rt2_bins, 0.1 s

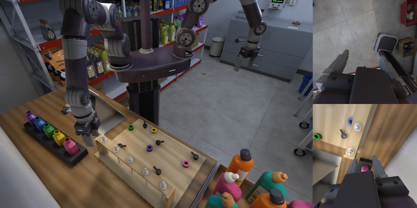R 357 -399 195, -1 -1 -100, 87 -50 -1, 44. L 239 499 295, 0 0 -100, 0 -100 0, 94. Base. Camera 882 -333 762, -71 30 -64, 39 92 1

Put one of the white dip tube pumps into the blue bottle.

0 145 145 128 128 128 128 136 128 128 128 128 128 128 0 128 128 128
